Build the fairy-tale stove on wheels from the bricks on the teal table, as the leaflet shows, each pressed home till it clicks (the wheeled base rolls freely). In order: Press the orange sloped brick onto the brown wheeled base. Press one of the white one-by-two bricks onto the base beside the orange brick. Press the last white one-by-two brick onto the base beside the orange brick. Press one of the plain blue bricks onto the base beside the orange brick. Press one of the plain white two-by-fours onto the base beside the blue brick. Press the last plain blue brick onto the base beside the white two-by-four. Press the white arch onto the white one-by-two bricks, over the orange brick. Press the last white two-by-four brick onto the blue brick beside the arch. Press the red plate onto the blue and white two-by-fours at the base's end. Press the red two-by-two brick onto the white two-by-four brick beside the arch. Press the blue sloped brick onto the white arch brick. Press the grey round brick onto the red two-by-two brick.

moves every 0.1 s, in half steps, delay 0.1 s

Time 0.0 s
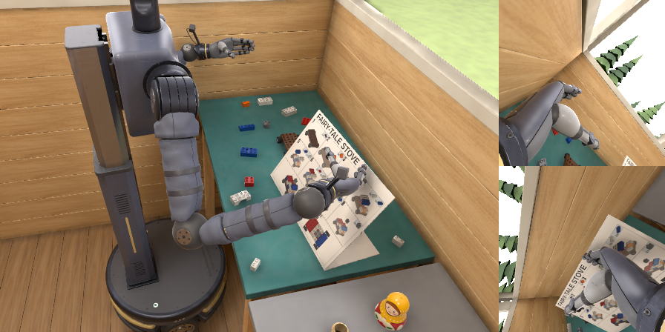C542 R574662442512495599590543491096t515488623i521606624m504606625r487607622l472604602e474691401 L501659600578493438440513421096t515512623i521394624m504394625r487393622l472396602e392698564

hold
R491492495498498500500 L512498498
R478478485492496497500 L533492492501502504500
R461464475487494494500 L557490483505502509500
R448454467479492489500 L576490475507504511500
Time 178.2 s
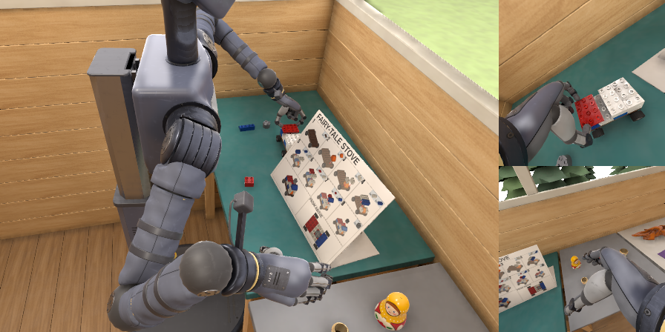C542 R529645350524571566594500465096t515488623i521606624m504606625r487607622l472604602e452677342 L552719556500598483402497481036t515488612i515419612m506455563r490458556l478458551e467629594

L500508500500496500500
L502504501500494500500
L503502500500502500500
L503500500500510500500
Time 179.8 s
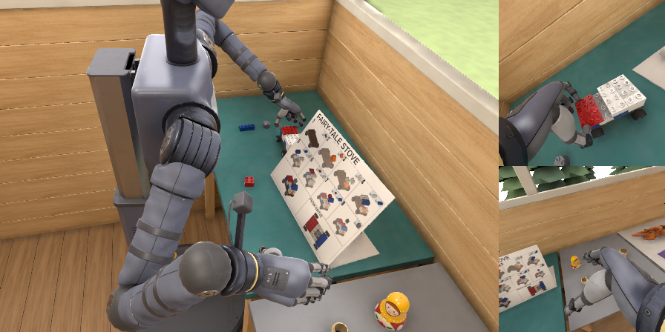C542 R529645349524571566594500465096t515488623i521606624m504606625r487607622l472604602e452677342 L552720556501599483402497481036t515489612i515420611m506455563r490458556l478458551e467630593

hold
hold
L500504500
L500498500
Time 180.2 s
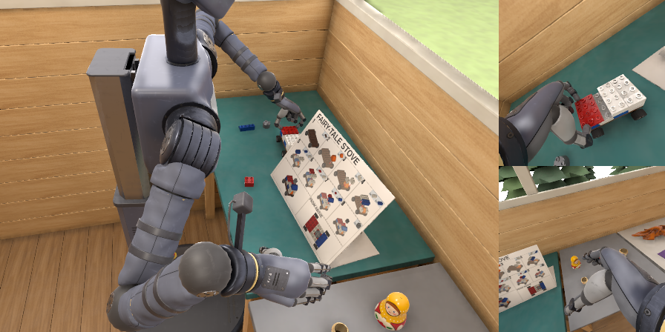C542 R529645349524571566594500465096t515488623i521606624m504606625r487607622l472604602e452677342 L552720556500599483402497481036t515489612i515419611m506455563r490458556l478458551e467631593

L502492501
L502488501
L500488500
L498492499
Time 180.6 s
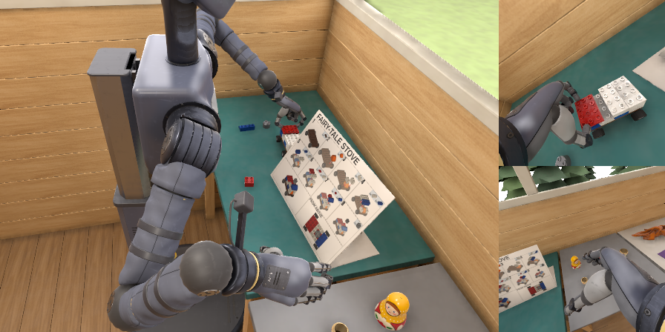C542 R529645350524571566594500465096t515488623i521606624m504606625r487607622l472604602e452677342 L552719556500599483402497481036t515488612i515419612m506455563r490458556l478458551e467630594

L500496500
hold
hold
hold
hold
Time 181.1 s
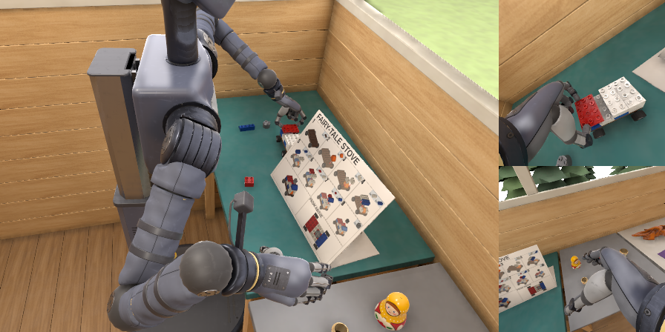C542 R529645350524571566594500465096t515488623i521606624m504606625r487607622l472604602e452677342 L552718556500599483402497481036t515488612i515419612m506455563r490458556l478458551e467629594

L500502497
L498504496
L498508496
L498510499t501490500r500499499
L502508501500496500500
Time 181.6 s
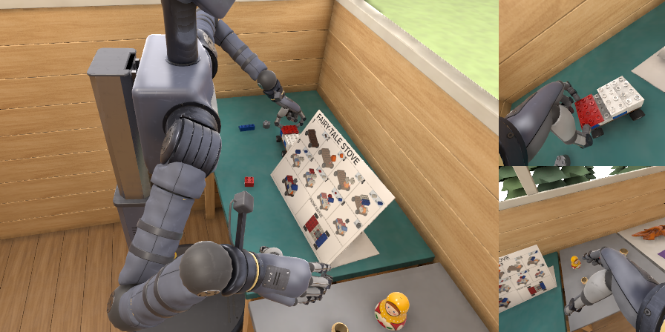C542 R529645350524571566594500465096t515488623i521606624m504606625r487607622l472604602e452677342 L552719556500599483402497481036t515488612i515419612m506455563r490457556l478458551e467630594

L503504502500494500500
L503502500500502500500
L503500500500510500500
L500502500500502500500
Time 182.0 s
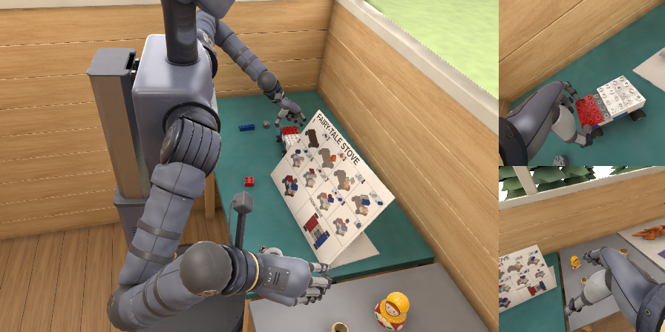C542 R529645350524571566594500465096t515488623i521606624m504606625r487607622l472604602e452677342 L552720556500599483402497481036t516488613i515420612m506455563r490457556l478458551e468631593

L496502502500492500500
L494502501500498500500
L496500499500508500500
L496500499500502500500
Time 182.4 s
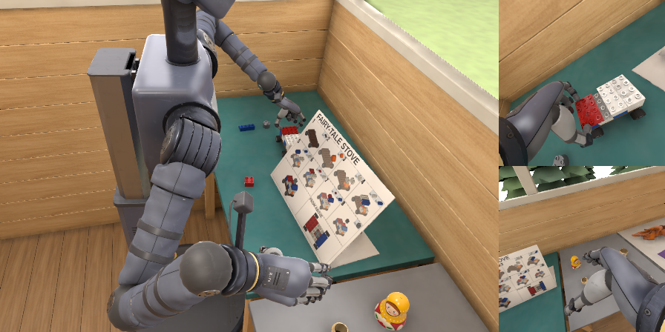C542 R529645350524571566594500465096t515488623i521606624m504606625r487607622l472604602e452677342 L552720556500599483402497481036t516488613i515419612m506455563r490457556l478458551e467630593

L498500499500492500500
L500502500500494500500
L503504500500502500500
L504506501
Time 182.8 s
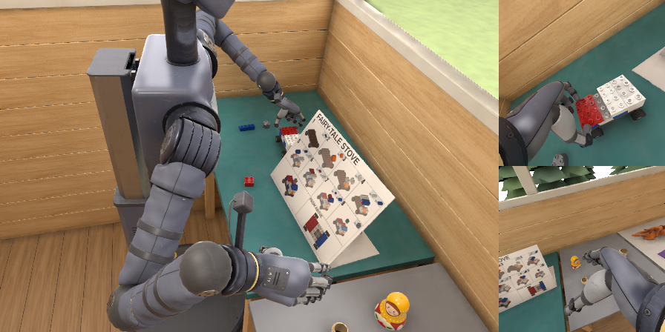C542 R529645349524571566594500465096t515488623i521606624m504606625r487607622l472604602e452677342 L551720556500598483402497479036t516488613i515419612m506455563r490457556l478458551e467630593

L503508502
L502508501
hold
L502508501
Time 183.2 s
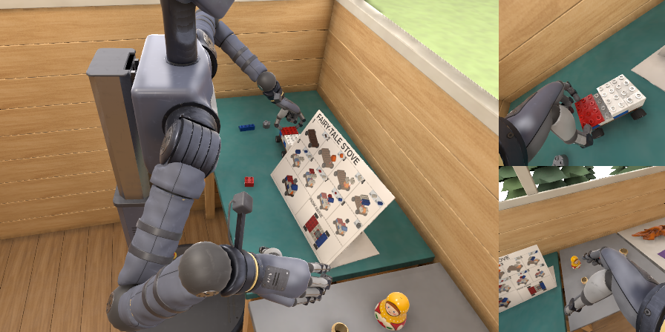C542 R529645349524571566594500466096t515488623i521606624m504606625r487607622l472604602e452677342 L551721555500598483402497481036t516489613i516420611m506455563r490457556l478458551e467631593

hold
hold
L500502503t499492499i500506499
L500498503t500497500i500502500
Lt500501501i500499501
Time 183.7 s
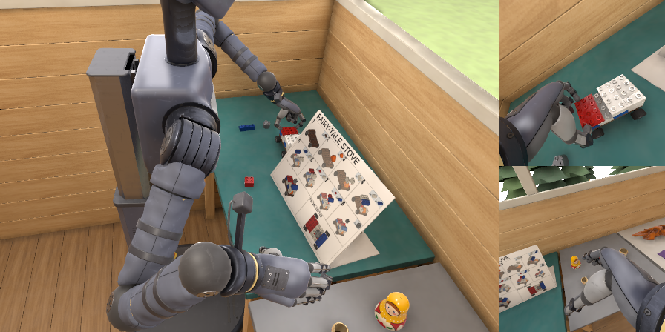C542 R529645349524571566594500465096t515488623i521606624m504606625r487607622l472604602e452677342 L551721555500598483402496481036t516489613i515420611m506455563r490457556l478458551e467631593

L500496500t500502503i500498504
Lt500504506i500497506
L500496500t500505507i500496507
L500488500t500506508i500495510m500501505r500502503l501502502
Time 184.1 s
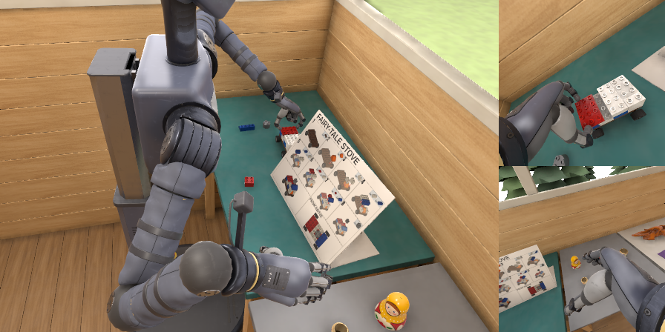C542 R529645350524571566594500465096t515488623i521606624m504606625r487607622l472604602e452677342 L551720556500599483402497481040t516491616i515418615m506455563r490457556l478458551e467630593

L500478500t500502506m500500506l501503503
L501468498t502500503i500496504m500500506r500502507l500502505
L500464500t502500501m500500506r500500504
L500476500t501501500m500501505r500500503l500500503
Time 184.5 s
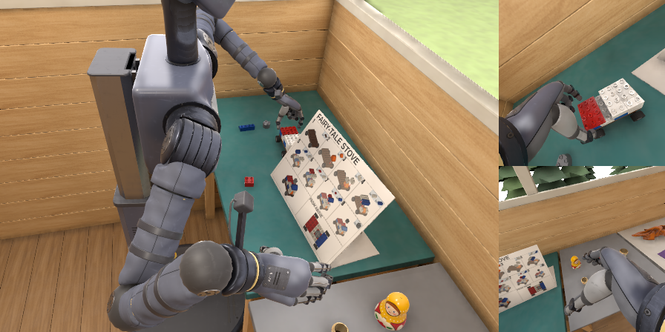C542 R529645350524571566594500465096t515488623i521606624m504606625r487607622l472604602e452677342 L552716556500599483402497481047t516496624i515412625m506456569r490459560l479461554e466628594

L500492500r500500502
Lt497501500r500500502l501500502
Lt498500500r500500502
Lr500500502
Lt500501501i501497501m500500505l500500501
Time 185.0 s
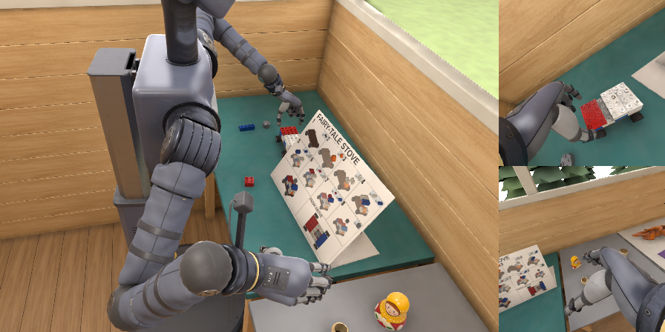C542 R529645350524571566594500465096t515488623i521606624m504606625r487607622l472604602e452677342 L552713556500598483402496481048t515497624i515410625m506457574r490459564l479461558e465627594

Lt500506500i504492501m499498521
Lt500512500i506490501m498477542
Lt500513498i506491499m500445544
Li505492498m501446528r500501501
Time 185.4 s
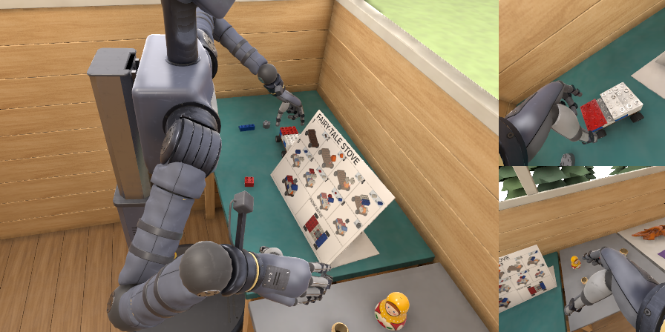C542 R529645350524571566594500465096t515488623i521606624m504606625r487607622l472604602e452677342 L552713556500598483402496481076t515508624i521399626m504436617r490459565l478461559e465627594

Lt500505499m502463510
Lm501482500
hold
hold
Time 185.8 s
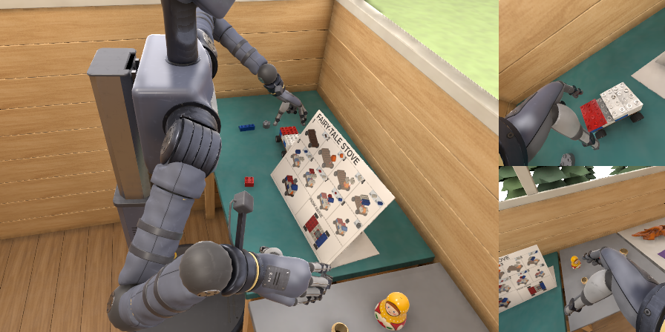C542 R529645350524571566594500465096t515488623i521606624m504606625r487607622l472604602e452677342 L552713556500598483402496481096t515513623i523398626m506396626r490460566l478461559e465627594

L487500494504500498500t500496501i501502500m500504500
L473502486508502499500t500491501i501508500m500512500
L465504483513502500500t500491501m500511500
L465504483513500500500t500493501i500501499m500505500
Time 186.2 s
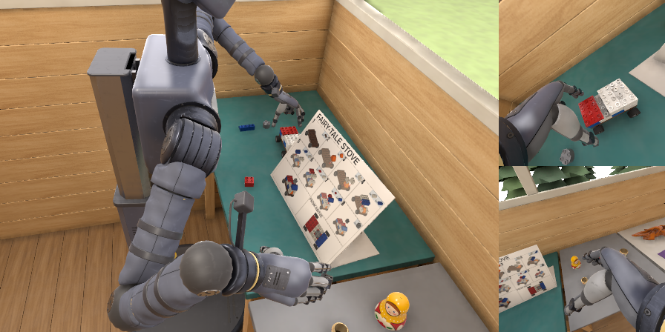C542 R529645350524571566594500465096t515488623i521606624m504606625r487607622l472604602e452677342 L548713554500599487402498481088t515506624i524405627m506402625r490460566l478461559e464626594

L467502484513500500500t500496500i500500499m500502500
L468504485512500502500t500495501i500499500m500503500r500500499
L477508487510500500500t500499500i500501500m500501500
L488512493510500500500
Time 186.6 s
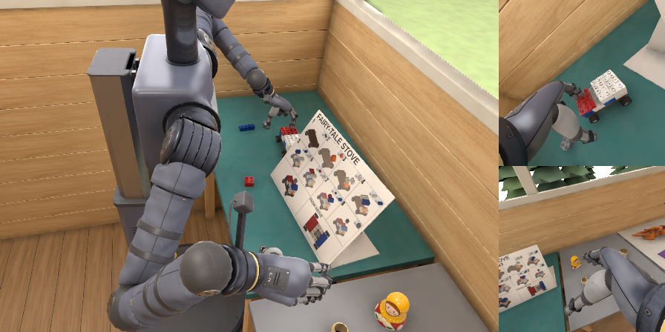C542 R529645350524571566594500465096t515488623i521606624m504606625r487607622l472604602e452677342 L541714551500600496402499481079t515500625i524405626m506407625r490460566l478461559e463625594

L495524496507500501500
L498534499
L499538502r500500501
L498548503
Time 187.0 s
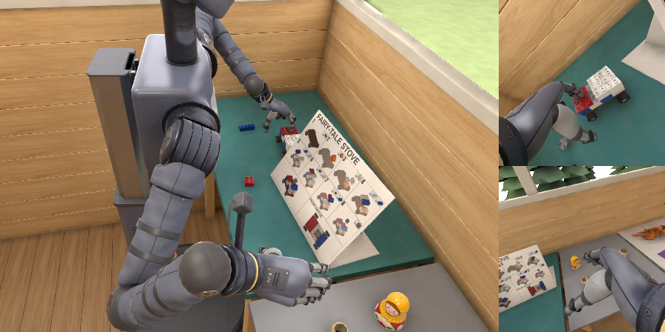C542 R529645349524571566594500466096t515488623i521606624m504606625r487607622l472604602e452677342 L540717550503600500402503481080t515501625i524406626m506406625r490460566l478461559e465628594

L498554506
L498558509
L497558510i498506501m500498502
Li500507501m499495504
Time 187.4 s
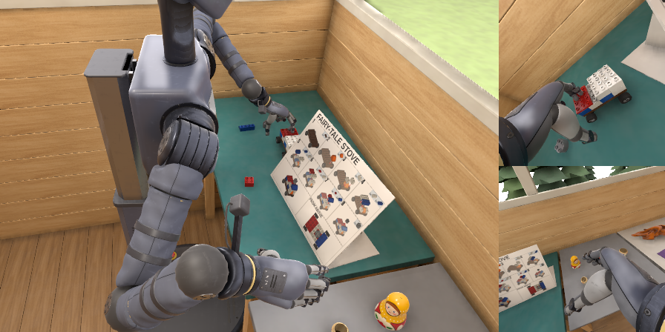C542 R528645349524570567594500466096t515488623i521606624m504606625r487607622l472604602e452677343 L542719549508600501402508482080t515501625i523402625m507410622r490460566l478461559e466630593

L491542508
L493526509i500507501m499493504
L493496509i500508501m499493504
L494464508
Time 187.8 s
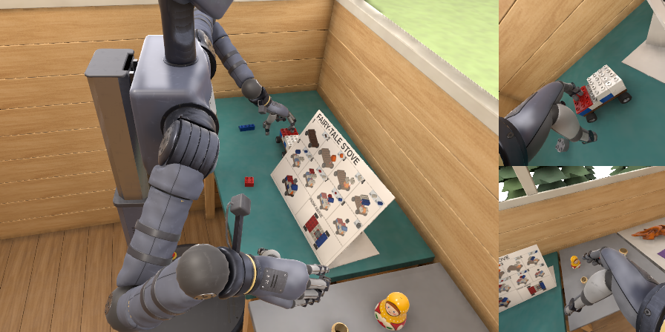C542 R528645349524571566594500465096t515488623i521606624m504606625r487607622l472604602e452677343 L541719550507600501402507481080t515501625i523402625m507409624r490460566l478461559e465630594

L498448503i501509501m499493502
L498448499i501502501m500499500
L498466496i500497500m500502499
L498484499i500496500m500503499
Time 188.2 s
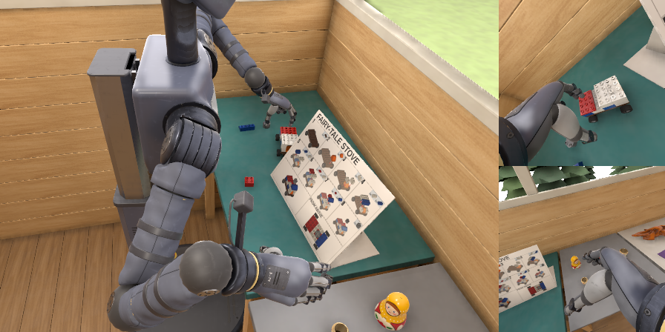C542 R529645349524571566594500465096t515488623i521606624m504606625r487607622l472604602e453677342 L540709550501600500402501481080t515501625i524410626m506403627r490460566l478461559e463624594

Lm500502499
Li500498500
hold
hold
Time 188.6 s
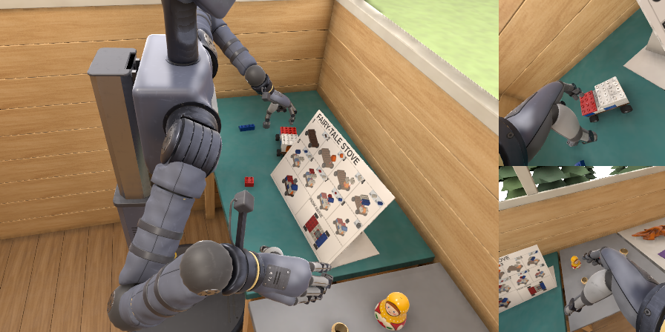C542 R529645350524571566594500465096t515488623i521606624m504606625r487607622l472604602e452677342 L540708551500600500402500481080t515501625i524406626m506405626r490460566l478461559e462622594

hold
Lt500501500i499498500m500506499
Lt499505500i496494500m499527491
Lt500508499i494494499m499542473
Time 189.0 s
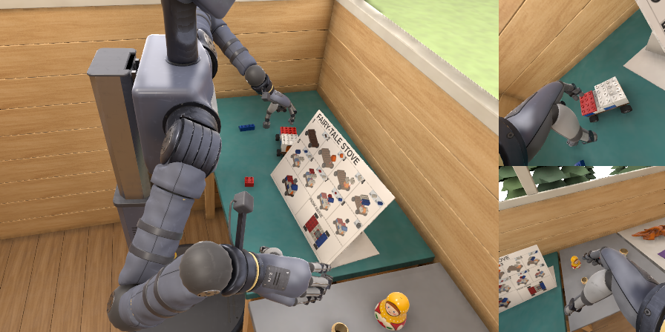C542 R529645350524571566594500465096t515488623i521606624m504606625r487607622l472604602e452677342 L540708551500600500402500481080t515501625i523404626m506409625r490460566l478461559e462622594

L500500500t500509499i494495499m500541460
Lt500507498i495494498m501524460
Lt500504499
hold
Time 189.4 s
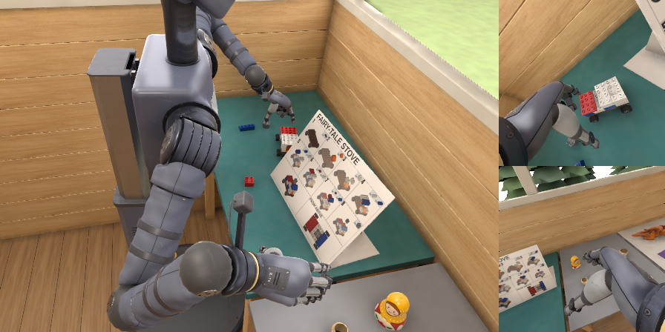C542 R529645350524571566594500465096t515488623i521606624m504606625r487607622l472604602e452677342 L540708551500600500402500481072t515512623i515395624m506456578r490460566l478461559e462622594

Lm500500497
L500498497500502500500t500496501i500504501
L492494484497508500500t500488502i500512502
L485488468494516498500t500487501
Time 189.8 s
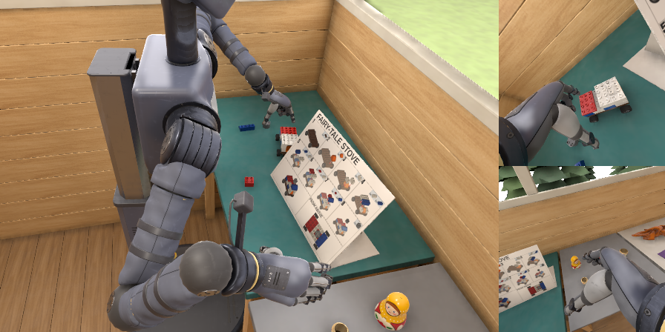C542 R529645350524571566594500465096t515488623i521606624m504606625r487607622l472604602e452677342 L540708550500600500402500482068t515510624i515397624m506456575r490460566l478461559e462622594

L480488454488522498500t500487500i500514500
L477490449486528499500t500490500i500511500
L479492450482532501500t500488500i500511500
L480494454480534502500t500496500i500502500
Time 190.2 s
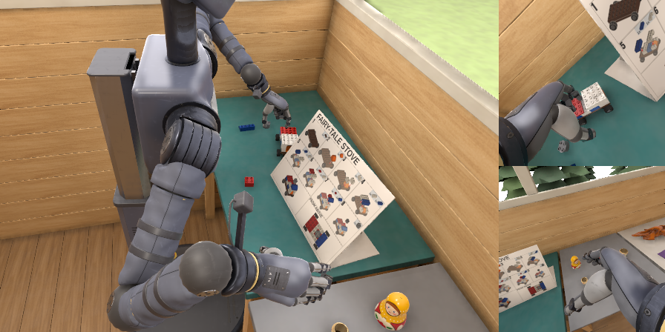C542 R529645350524571566594500465096t515488623i521606624m504606625r487607622l472604602e452677342 L536706540500600491400500500044t515494625i515414625m506456575r490460566l478461559e460620593

L484498459480534502500t500493500i500505500m500500498r500499498l501500499
L483500464482534504500t500497500i500505500m501500500r500499500l501500500
L486500466483536505500i500505500
L488500467486536504500t500502500i500501500m500500501r500500501l500500501
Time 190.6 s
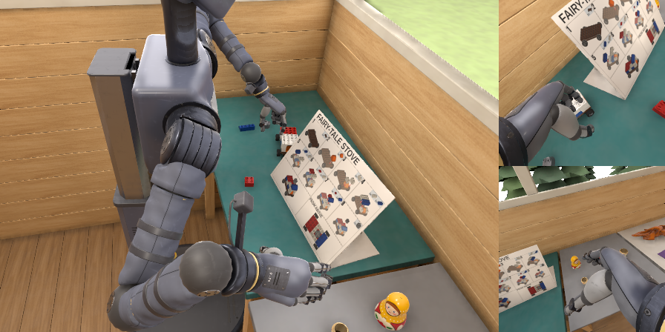C542 R529645350524571566594500465096t515488623i521606624m504606625r487607622l472604602e452677342 L532705531494597478403500525034t515487625i515420626m506456574r490459566l479461559e459617593

L489502468486536504500t500496500i500505500m500500499r500500499
L489504468488536506500t500498500i500501500m499500500r500501500
L490504467488538506500t500496500i500504500m500500499r500500499
L489504466489540507500t500500499i500498500m500500501r500500501
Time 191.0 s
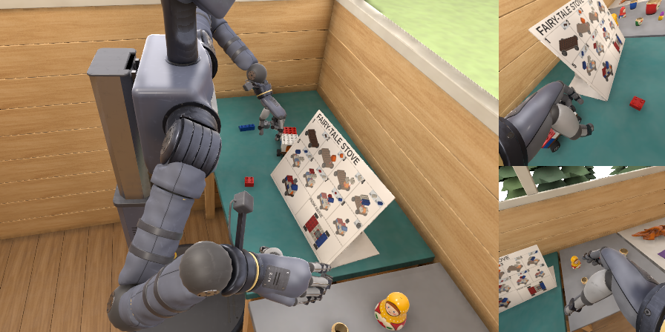C542 R529645350524571566594500465096t515488623i521606624m504606625r487607622l472604602e452677342 L529706524484595472413500549030t515485625i515423626m506456574r490460566l479461560e462620594

L489502466491540505500
L488504467493538505500t500501500
L489504468495538506500
L489506466496538505500
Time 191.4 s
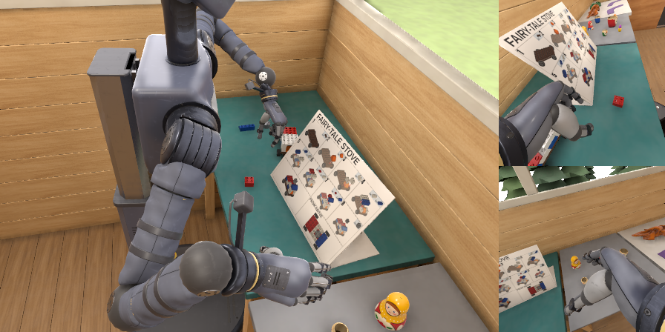C542 R529645350524571566594500465096t515488623i521606624m504606625r487607622l472604602e452677342 L526706517472592473430500572031t515485624i515422626m506456575r490460567l479461560e466630593

L489508463498540503500m500500499
L489510463499540502500r500500499
L485510460499538502500
L484512456500538500500e545550479
